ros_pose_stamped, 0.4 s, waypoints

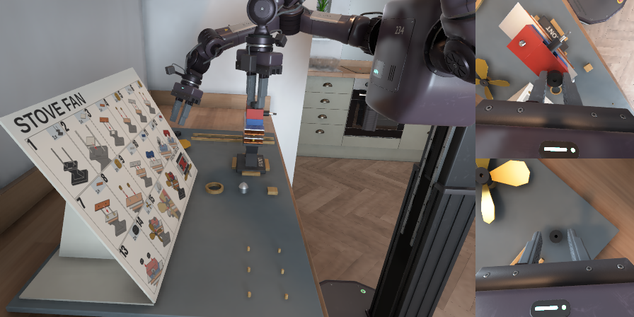R 707 -213 70, 30 30 -90, 70 -71 0, 40. L 457 32 204, 0 0 -100, -70 71 0, 23. Base. Camera 499 789 381, -1 -91 -40, -100 -2 5
right_pose: {position: {x: 0.7070, y: -0.2134, z: 0.0699}, orientation: {x: -0.902, y: -0.371, z: -0.202, w: 0.083}}
right_gripper: {position: 0.0403}
left_pose: {position: {x: 0.4573, y: 0.0325, z: 0.2044}, orientation: {x: 0.380, y: -0.925, z: -0.001, w: 0.001}}
left_gripper: {position: 0.0232}
base: {forward: 0.0000, left: 0.0000, turn_left: 0.000}

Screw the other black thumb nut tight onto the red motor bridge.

right_pose: {position: {x: 0.7071, y: -0.2136, z: 0.0697}, orientation: {x: -0.902, y: -0.371, z: -0.202, w: 0.083}}
left_pose: {position: {x: 0.4574, y: 0.0322, z: 0.2039}, orientation: {x: 0.380, y: -0.925, z: 0.003, w: 0.002}}
left_gripper: {position: 0.0383}
base: {forward: -0.0001, left: 0.0001, turn_left: 0.000}
